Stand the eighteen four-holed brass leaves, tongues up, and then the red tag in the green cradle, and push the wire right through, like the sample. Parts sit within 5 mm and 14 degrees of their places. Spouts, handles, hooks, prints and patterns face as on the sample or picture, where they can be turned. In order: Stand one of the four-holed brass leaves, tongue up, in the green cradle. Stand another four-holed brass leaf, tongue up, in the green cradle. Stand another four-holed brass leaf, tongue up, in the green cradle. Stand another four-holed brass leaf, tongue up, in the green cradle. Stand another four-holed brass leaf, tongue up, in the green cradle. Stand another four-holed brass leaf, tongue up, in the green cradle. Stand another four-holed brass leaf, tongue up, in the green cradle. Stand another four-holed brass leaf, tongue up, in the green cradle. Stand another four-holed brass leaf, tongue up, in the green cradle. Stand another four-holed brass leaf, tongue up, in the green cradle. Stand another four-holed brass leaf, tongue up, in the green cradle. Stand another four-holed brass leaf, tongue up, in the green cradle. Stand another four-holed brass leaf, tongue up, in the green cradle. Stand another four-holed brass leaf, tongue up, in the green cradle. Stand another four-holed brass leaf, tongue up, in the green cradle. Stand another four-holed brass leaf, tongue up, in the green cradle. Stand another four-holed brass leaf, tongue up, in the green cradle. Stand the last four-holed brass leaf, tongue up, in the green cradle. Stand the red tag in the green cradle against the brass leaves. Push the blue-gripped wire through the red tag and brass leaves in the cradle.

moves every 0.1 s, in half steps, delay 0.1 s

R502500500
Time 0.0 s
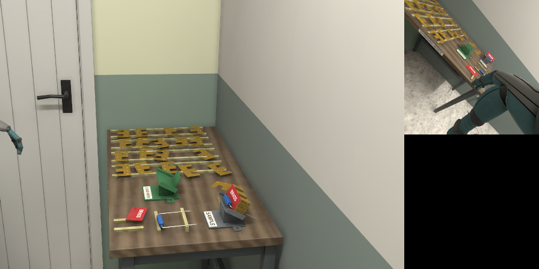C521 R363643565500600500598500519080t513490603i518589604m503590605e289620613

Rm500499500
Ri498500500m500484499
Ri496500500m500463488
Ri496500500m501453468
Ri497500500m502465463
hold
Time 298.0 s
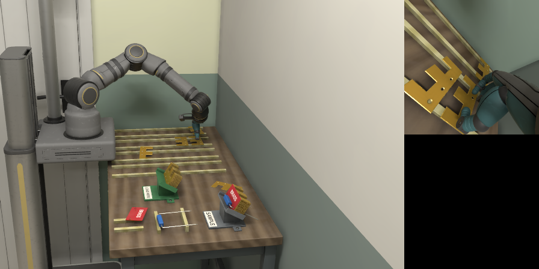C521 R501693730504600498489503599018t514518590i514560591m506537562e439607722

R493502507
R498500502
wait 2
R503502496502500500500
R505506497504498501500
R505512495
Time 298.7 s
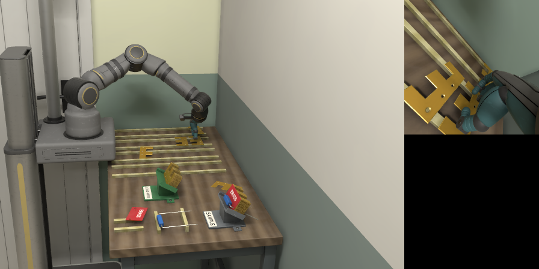C521 R499694732503600498484503599018t514518590i514560591m506537562e439608723

R505514497504498501500
R503514496
R502512498502498500500
hold
hold
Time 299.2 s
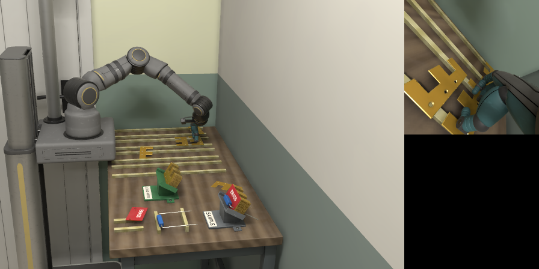C521 R500697731502600500483500598018t514518590i514560591m506537562e441610722

R500500498
Rt500503500i500498500
Rt500505500i500495500
hold
Rt500503500i500495500
Rt500502500i500495500
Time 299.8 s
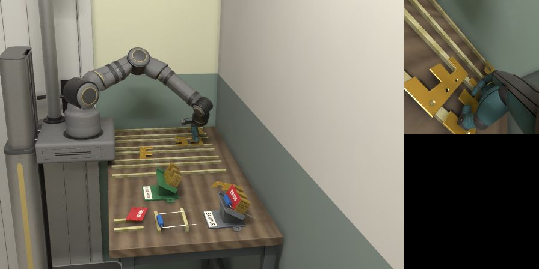C521 R500697731502600500482500598012t514522590i514556591m506537562e441610721

Rt500502500i500495500
Rt500499500i500499500
Rt500501499i500498499m500500499
Rt501504498i501496498m500500497
Rt501505498i501495498
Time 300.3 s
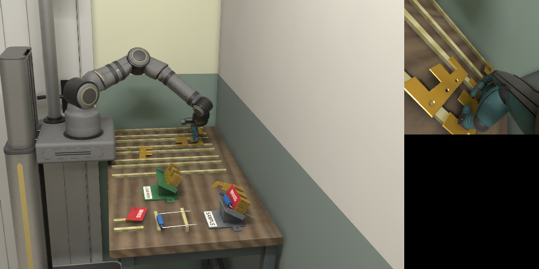C521 R500697731502600500482500598010t514522591i515553592m506537562e441610721

Rm500500497
Rt500507497i501493497m500500497
R500498500
R500494498m500500497
R500490498
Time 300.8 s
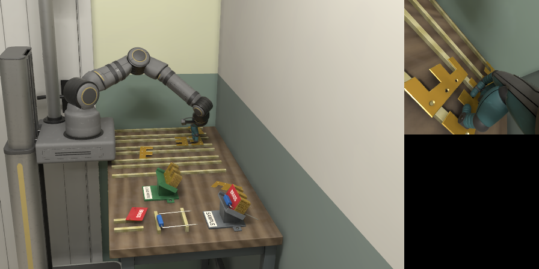C521 R500697731502600500482500598010t515523591i515554592m506537557e441610721

R500484498
R500480498m500500498
R500476498
R500474498
R500476500m500501498
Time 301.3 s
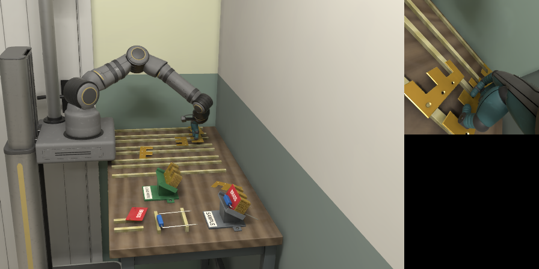C521 R500693731502600500482500598010t514523591i515554592m506537554e441609721

R500482500
hold
hold
hold
R501498496500502498500
R501496492500506498500
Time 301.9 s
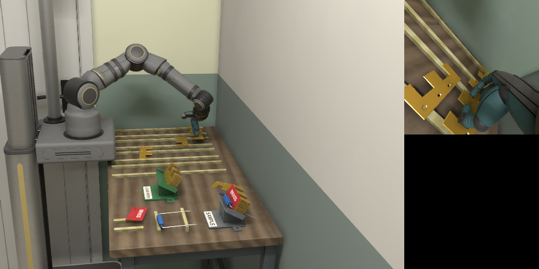C521 R500691731502600500482500598010t514523591i515554592m506538553e440607721

R505494483503514496500
R510490471503524493500
R515486454504536489500
R517482440507546485500
R519480430509554485500
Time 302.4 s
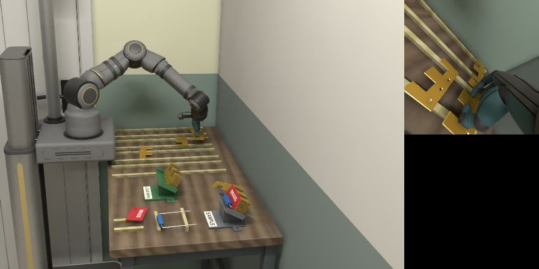C521 R502689725508600501499499600010t514523591i515554592m506538553e438603720

R520480425511558484500e488468486
R519478420511558484500
R517478420514558482500
R516478417515558485500
R514480417517558485500
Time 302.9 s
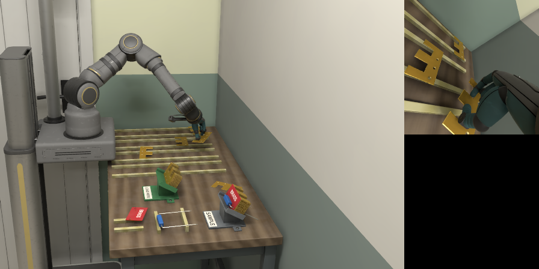C521 R507684709522598504541487590010t514523591i515554592m506538553e436596716

R510480414519558485500
R508480416521556484500e500484478
R504480413523556484500e502488478
R502480413523554484500e504490478
R498480412525554486500e505490474
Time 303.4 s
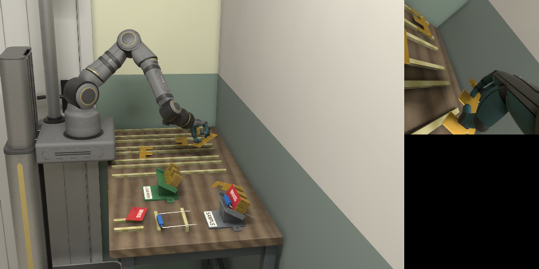C521 R509680690535593507572468561010t514523591i515554592m506538552e436591710

R494480411527554487500e507490473
R492480413529554487500e508492471
R488480412529554485500e508492471
R486480414531552486500e508494469
R482480413533550486500e508492467
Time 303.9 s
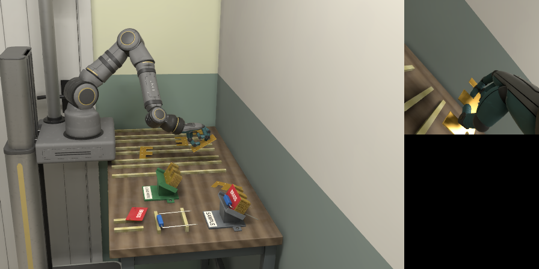C521 R508675671548587509585451519010t514523591i515554592m506538552e437589704

R480480413535550488500e507492465
R478482414537550489500e505490464
R473480416539548489500e501490464
R471480419539546487500
R468480421541546487500
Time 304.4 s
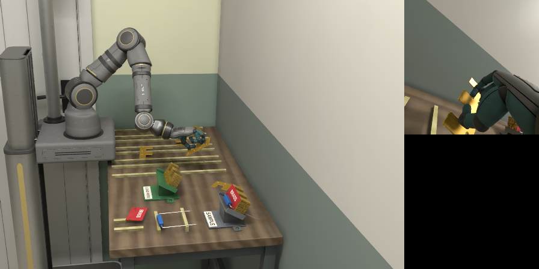C521 R503671652560579512578444472010t514523591i515554592m506538552e439587696

R468482423541546489500
R466482424543544490500
R463482426545542490500
R461482427547540489500
R460484431547540491500
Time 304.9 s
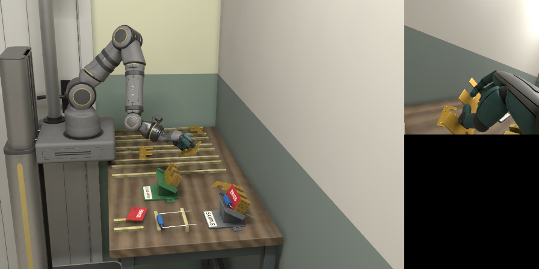C521 R496666635571569514557455431010t514523591i515554592m506538552e436584688

R461488436547538491500
R461496440549538491500
R462508444549534491500e493496472
R463520450547532491500
R469526459540526493500
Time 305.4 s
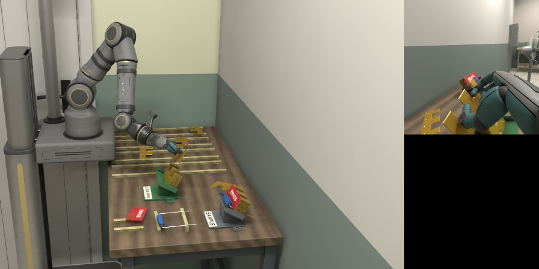C521 R487665621580557516531483407010t514523591i515554592m506538552e432580680

R475528469532520494500
R485520481521512498500
R492512488511508498500
hold
R498502500502502500500
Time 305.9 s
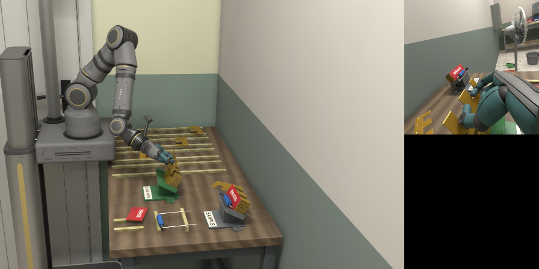C521 R483669616585551516519500402010t514523591i515554592m506538552e434582675

R500500500
hold
hold
R500506500497500504500
R498512500497500506500
R496524499497500507500
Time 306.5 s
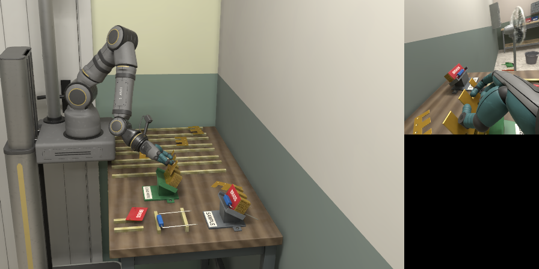C521 R483670616584552516519500402010t514523591i515554592m506538552e434582675

R494532497497500506500
R493536497497500504500
R490538498497500504500
R492532499
R494526499
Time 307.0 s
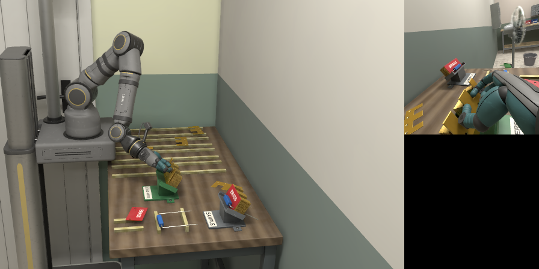C521 R481678615582555515519499402010t514523591i515554592m506538552e439587674

R498516500
R498508500t500504498i501494497
Rt500502499i500498499
Rt500499500i500501500
Rt500498500
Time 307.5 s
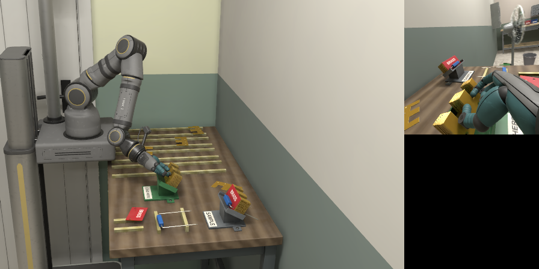C521 R480681615582555515519499402010t514523591i515554592m506538552e442590672

Rt500497500i500502500
Rt499495500i499507500m500499503
Rt499497500m500500505
Rt500498500m500500505
Rm500500505
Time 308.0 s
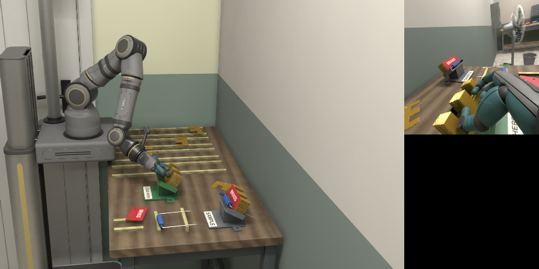C521 R480680615582555515519499402018t514518591i514560592m506537556e442590672

Rm500500504
Rm500499504
Ri500499500
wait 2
R496494499
R490488498
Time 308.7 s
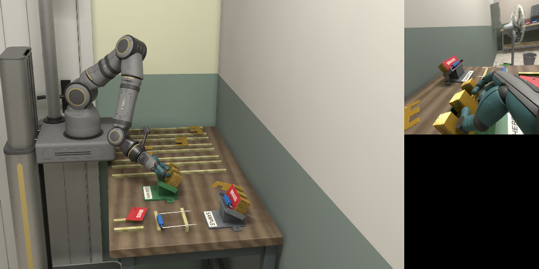C521 R480680615582555515519499402018t514518591i514560592m506536562e442590672

R482480497
R480472498498498500500e483480505
R488462508489492502500e477474516
R502454521479484504500
R527452542462474507500
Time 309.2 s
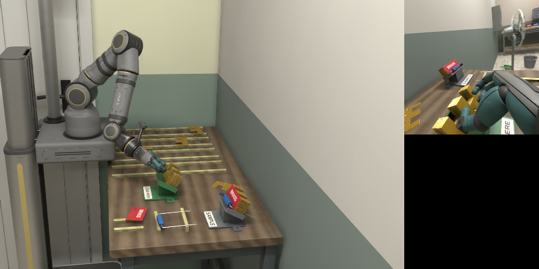C521 R477675616581556515521495402018t514518591i514560592m506536562e439586673

R549454562449462509500
R567474586439452511500
R576494604433444512500e516514564
R578512617432438514500e528528568
R576520626432434514500e525532572
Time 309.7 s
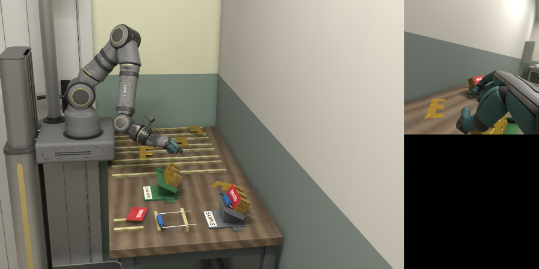C521 R489669632571569514552461424018t514518591i514560592m506536562e435582684

R572526634436432514500e515528570
R567528641439430513500e505524570
R561526648442428515500e493518568
R554526653446426516500e485514566
R546526655448424517500e480510563
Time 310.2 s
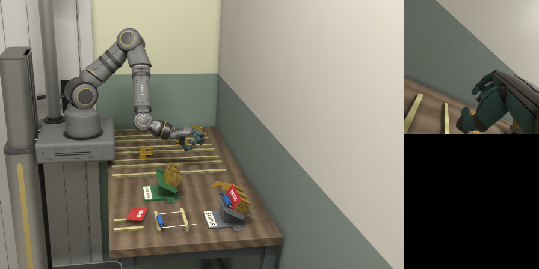C521 R503675663556582511583446486018t514518591i514560592m506536562e438588700

R537528658452424517500e477510557
R529526660454422518500e476508550
R522526661458420518500e479508545
R512526661462418519500e482512539
R504528662466418520500e489518537
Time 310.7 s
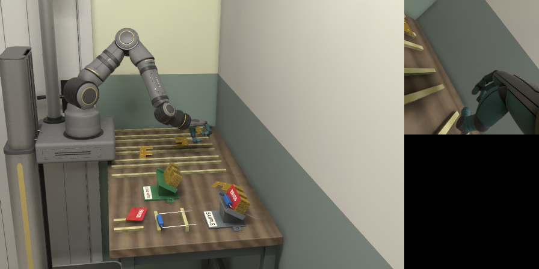C521 R510682699538592507577464553018t514518591i514560592m506536562e433590713

R496528662468416520500e493524535
R488528661470414521500e501534537
R480528659474414521500e507546538
R472528656477414522500e513558539
R466528648481416523500
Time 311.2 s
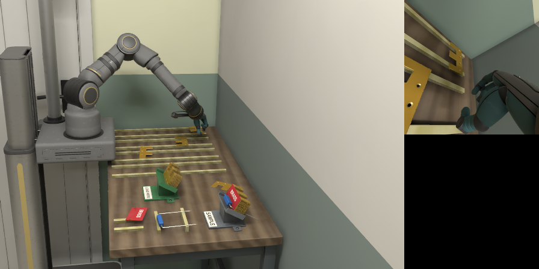C521 R508688735520598503530491595018t514518591i514560592m506536562e432597721

R462526635486420522500
R465520609490432519500
R472516582495448515500
R482508550498468510500
R491504527499482504500
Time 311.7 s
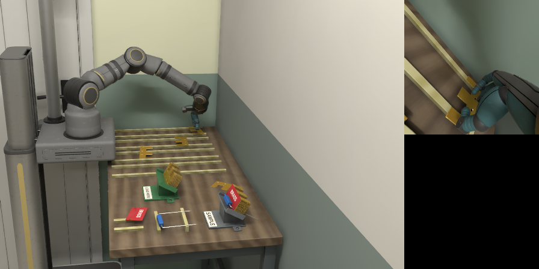C521 R500693761504600499478501597018t514518591i514560592m506536562e436611727

R496500509
hold
hold
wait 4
R501498496
hold
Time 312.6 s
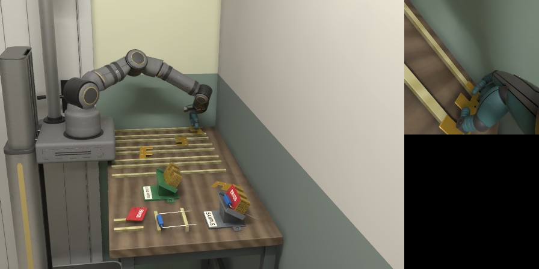C521 R499694763503600499473501596018t514518591i514560592m506536562e437613727

hold
hold
R502502498
R504506501502500502500
R504512501
R504516499
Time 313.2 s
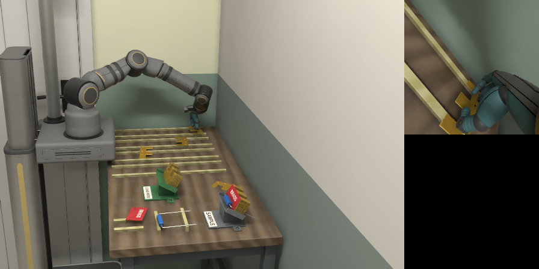C521 R499694763503600500473501596018t514518591i514560592m506536562e438614727

R502514498
R502510498
hold
R500502498
R500500498
